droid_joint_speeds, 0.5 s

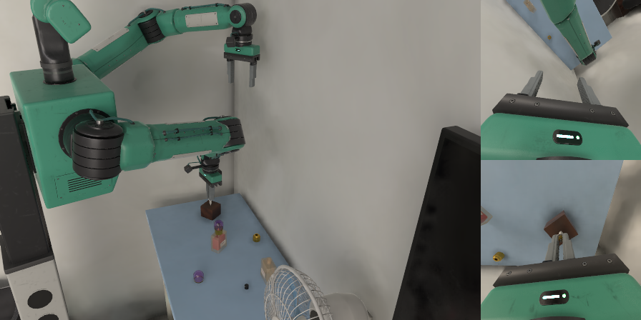R joints 80 -10 -123 63 -84 58 -105, 554 137 93, -2 1 -100, 0 100 1, 9. L joints 115 13 -93 76 113 -98 89, 613 5 600, 0 0 -100, -43 90 0, 72. Torso joints 781. Base. Camera -87 -1107 975, 47 75 -46, 85 -53 1

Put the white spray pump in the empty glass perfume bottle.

[0.09, 0.03, 0.04, 0.11, 0.02, 0.05, 0.04, 0.95, 0.00, 0.00, 0.00, 0.00, 0.00, 0.00, 0.00, 0.35, 0.000, 0.000, 0.000, 0.000]
